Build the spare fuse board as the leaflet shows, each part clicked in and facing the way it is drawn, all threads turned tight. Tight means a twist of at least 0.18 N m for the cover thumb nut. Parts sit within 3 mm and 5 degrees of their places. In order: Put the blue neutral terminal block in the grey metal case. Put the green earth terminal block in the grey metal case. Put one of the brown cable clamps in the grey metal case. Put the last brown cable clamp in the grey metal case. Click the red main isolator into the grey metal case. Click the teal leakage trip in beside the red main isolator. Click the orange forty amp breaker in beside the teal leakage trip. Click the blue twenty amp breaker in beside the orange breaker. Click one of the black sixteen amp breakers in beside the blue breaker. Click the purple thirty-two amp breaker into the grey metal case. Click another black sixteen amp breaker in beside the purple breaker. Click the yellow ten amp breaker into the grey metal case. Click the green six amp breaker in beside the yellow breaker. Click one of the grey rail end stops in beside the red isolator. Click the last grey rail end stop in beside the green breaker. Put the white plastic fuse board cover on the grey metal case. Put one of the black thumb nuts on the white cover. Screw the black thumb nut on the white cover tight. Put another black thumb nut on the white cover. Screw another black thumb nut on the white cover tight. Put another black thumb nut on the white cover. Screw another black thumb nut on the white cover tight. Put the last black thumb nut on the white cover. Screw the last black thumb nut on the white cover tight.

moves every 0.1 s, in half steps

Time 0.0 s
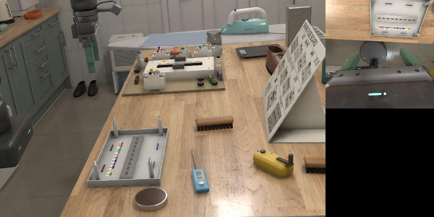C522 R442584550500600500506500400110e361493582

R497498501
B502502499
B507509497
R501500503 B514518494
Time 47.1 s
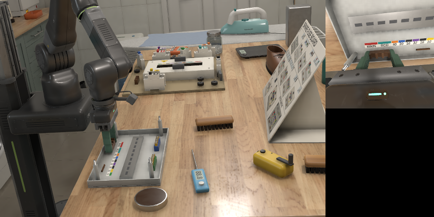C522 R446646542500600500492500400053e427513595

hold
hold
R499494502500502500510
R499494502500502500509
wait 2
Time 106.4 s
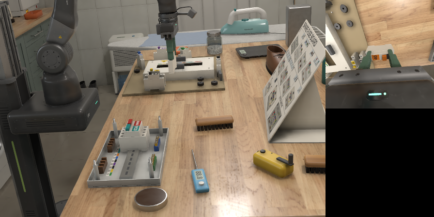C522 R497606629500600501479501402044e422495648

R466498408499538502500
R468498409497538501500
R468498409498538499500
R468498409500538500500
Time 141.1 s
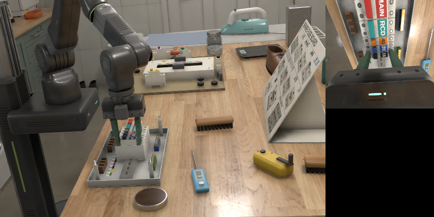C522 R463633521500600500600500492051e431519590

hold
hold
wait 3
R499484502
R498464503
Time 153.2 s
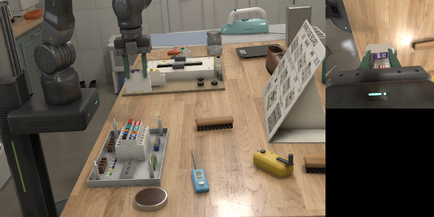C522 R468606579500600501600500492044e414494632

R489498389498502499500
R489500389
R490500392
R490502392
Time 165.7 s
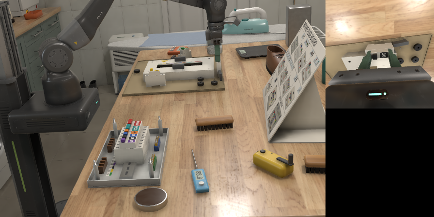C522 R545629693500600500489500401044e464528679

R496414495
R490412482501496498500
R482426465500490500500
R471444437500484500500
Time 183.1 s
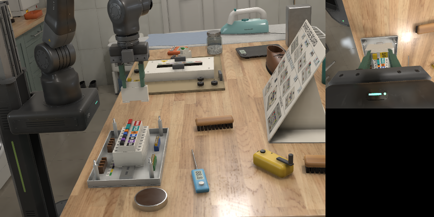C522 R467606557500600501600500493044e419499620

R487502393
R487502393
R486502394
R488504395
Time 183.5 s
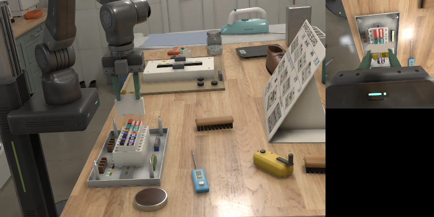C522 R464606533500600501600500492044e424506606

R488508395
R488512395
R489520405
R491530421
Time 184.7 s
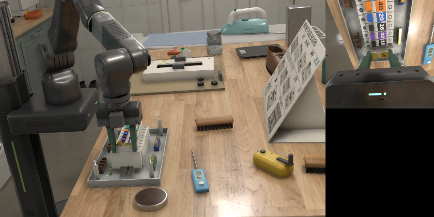C522 R462631504500600500600500492044e431527581

hold
R499498502
hold
hold
R500496504
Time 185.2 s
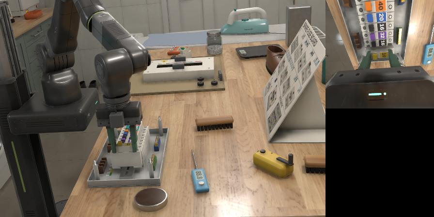C522 R462631504500600500600500492044e431527581

R498496506
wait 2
R499496502
hold
R498500506
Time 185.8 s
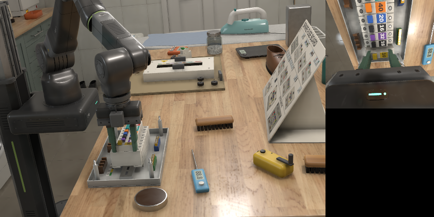C522 R462630505500600500600500492044e431527581

R500506512
R499510513
R498512511
R498514506
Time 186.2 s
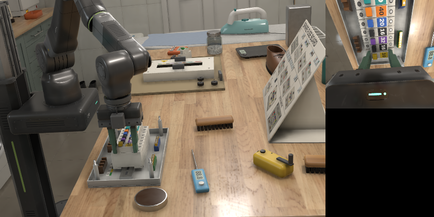C522 R462633507500600500600500492044e432527581

R498518503
R499522502
R498528503
R498534503
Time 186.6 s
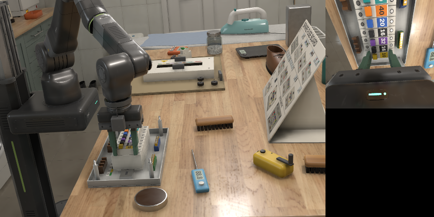C522 R462634507500600500600500492044e432528580

hold
R500526504
R500512504
R500502504
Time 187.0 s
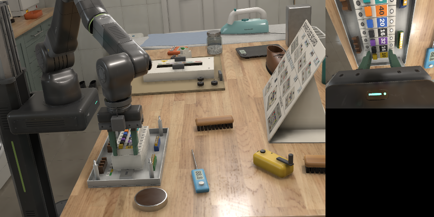C522 R462634507500600500600500492044e432528581

R500494504
R498490503
hold
hold
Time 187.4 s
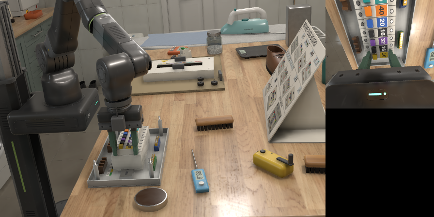C522 R462634507500600500600500492044e432527581

R498490503500500500510
R498490503500500500507
hold
hold
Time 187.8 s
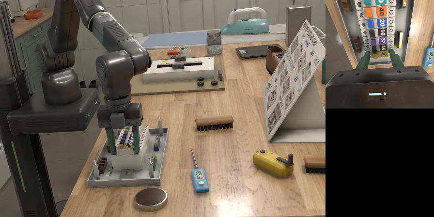C522 R462633507500600500600500492051e432527581

R499502502
hold
hold
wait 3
R499482502
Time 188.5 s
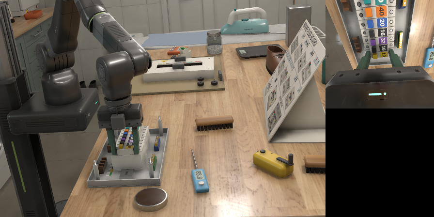C522 R462633507500600500600500492051e432527581

R500462504
R501446513
R505440527500498500506
R510446559500494500500
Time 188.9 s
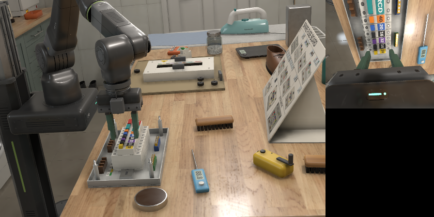C522 R463622511500600500600500493051e430522586

R517460589500490500500
R521472605500488500500
R523482609500488500500
R522488611500488500500
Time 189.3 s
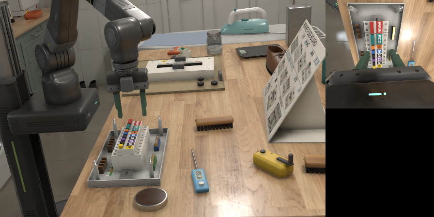C522 R467617533500600499600500502057e428511601

R522490611502488501500
R523494609502488501500
R522496608501488498500
R521496610501488498500
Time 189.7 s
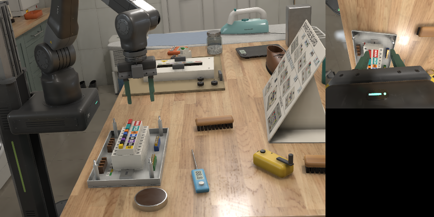C522 R472616556500600500599500511057e427503615

R522498611500488500500
R524500612500488500500
R522498611500488500500
R522498608503488499500
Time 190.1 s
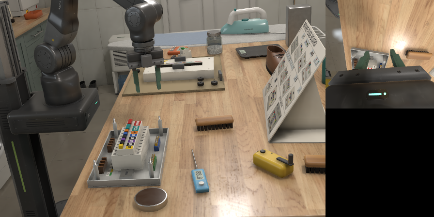C522 R477616580500600499598500520057e424499627

R523498609503488499500
R523498609500488500500
R522498611500488500500
R521500610503488499500
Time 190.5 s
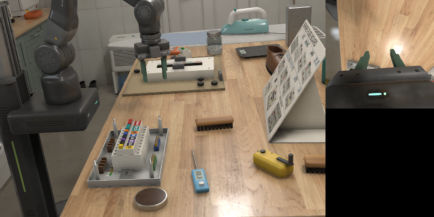C522 R482616604500600499596501528057e422496638

R523500609503488499500
R523498609500488500500
R523498609500488500500
R522500608503488499500
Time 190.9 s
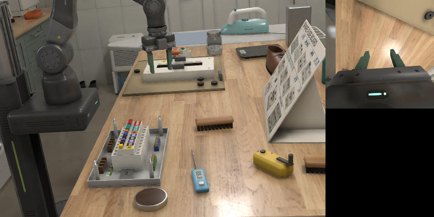C522 R487616627500600499593501537057e421495647

R523500606503488499500
R524498608501488498500
R523498609500488500500
R523500609502488501500
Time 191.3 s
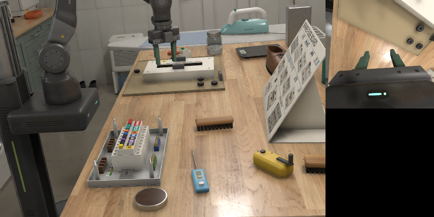C522 R492616651500600499589501545057e422496655

R523500609503488499500
R524500608501488498500
R524498608501488498500
R524498608502488501500
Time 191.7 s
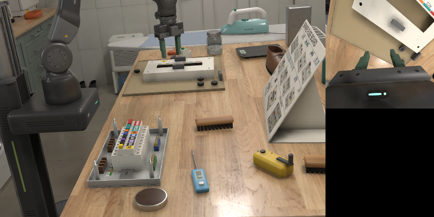C522 R497616674500600499585500553057e426498664

R524498608502488501500
R523500609503488499500
R522500608501488498500
R523500606501488498500
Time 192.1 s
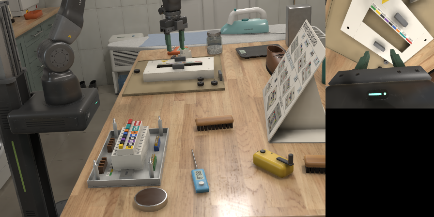C522 R502616698500600499579500561057e430502674

R523500606502488501500
R521502605502486501500
R521504605500488500500
R521506605501488498500
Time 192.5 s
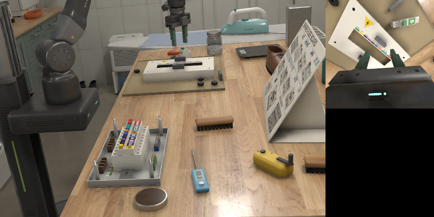C522 R507617722500600499574501568057e436508686

R523508606503488499500
R520514603503488499500
R520520593500490500500
R513524565500492500500
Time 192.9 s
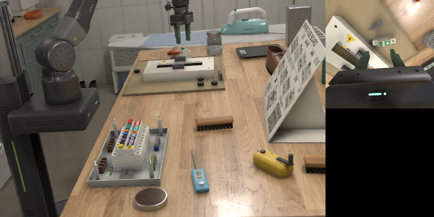C522 R512621743499600499568501574057e441518699

R505524536
R501512513503498499500
hold
R498498499501500498500
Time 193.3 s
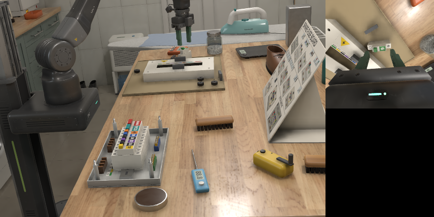C522 R513623746500600500567500575057e443522702

hold
R497500498
R498508496
R497520493
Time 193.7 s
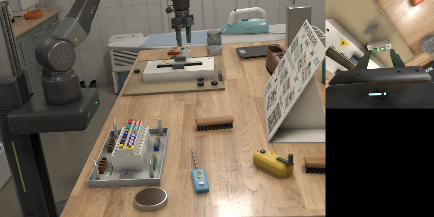C522 R513625746500600500567500575057e443522703

R496534495
R497540498
R498536499
R498524499
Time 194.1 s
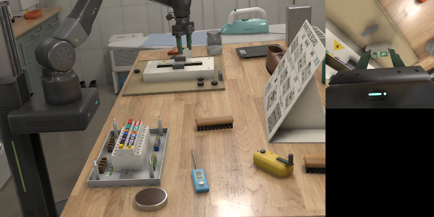C522 R512633746500600500567500575057e445525704

R497510498
hold
R498498499
R499498497500500500460
R499498497500500500460
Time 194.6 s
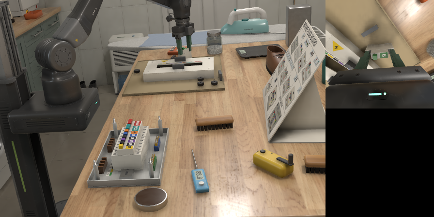C522 R512634746500600500567500575057e445525705

R498498499500500500460
R498498499500500500460
R498498499501500498490
R498498499501500498490
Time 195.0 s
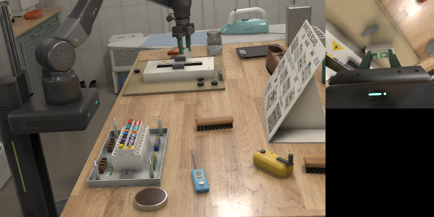C522 R512634746500600500567500575044e445525705

R498498499500500500490
hold
hold
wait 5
R496498495
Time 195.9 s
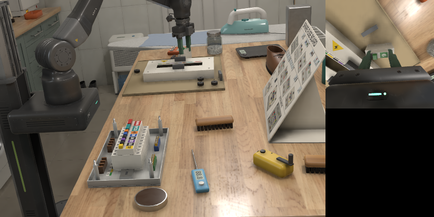C522 R512634746500600500567500575044e445526705

hold
R498498496
hold
hold
R499482497
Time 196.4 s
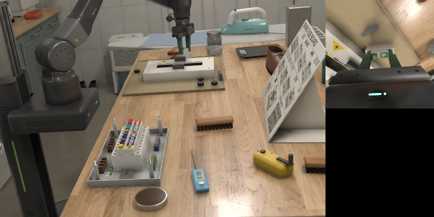C522 R512634745500600500567500575044e445525705

R499462497
R498432499
R496412495
R493412481
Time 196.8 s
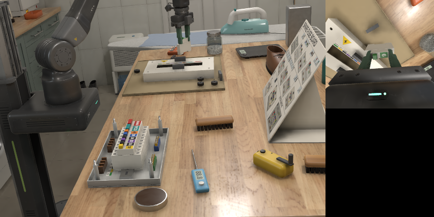C522 R512619745500600500567500575044e442520701

R490426460500504500500
R483444430500508500500
R479458406500510500500
R476472395500510500500
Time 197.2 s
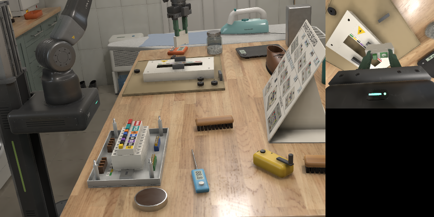C522 R509608729500600500571500571044e436510691

R476482392500512500500
R476488392500512500500
R474490391500512500500
R474492391499512502500
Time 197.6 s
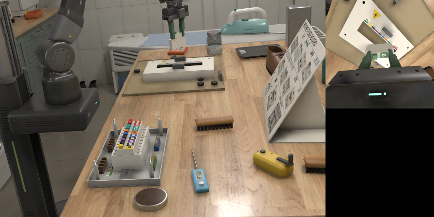C522 R504606706500600501577499564044e429502678

R474494391499512502500
R476496392498512499500
R476496392498512499500
R476498392500512500500
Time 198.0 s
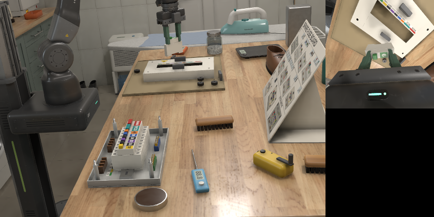C522 R499606683500600500582500557044e423497667

R476498392500512500500
R474498391497510501500
R476498392497510501500
R476498392500512500500
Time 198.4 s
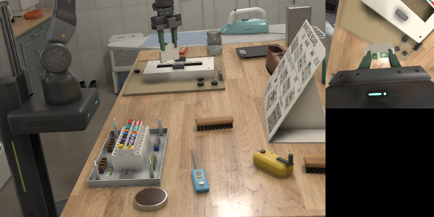C522 R494606659500600500587500550044e419495658

R476498392500512500500
R476498392498512499500
R476498392498512499500
R476498392499512502500
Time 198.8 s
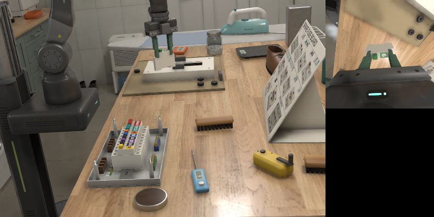C522 R489605636500600501591499542044e415493651

R476498392499512502500
R477500394498512499500
R477498394498512499500
R476498392497512501500
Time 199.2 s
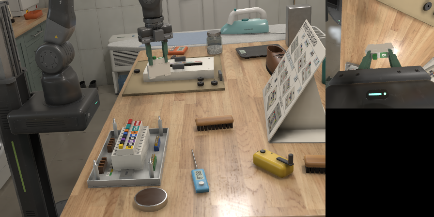C522 R485605613500600500594499533044e415493644

R477498391499512502500
R478500392500510500500
R477498394498510499500
R477498394497512501500
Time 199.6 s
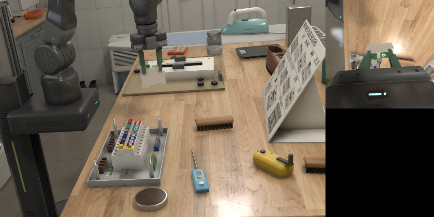C522 R480605590500600500597499525044e417495636

R477498394499512502500
R478498392500512500500
R476498392498512499500
R474498394497512501500
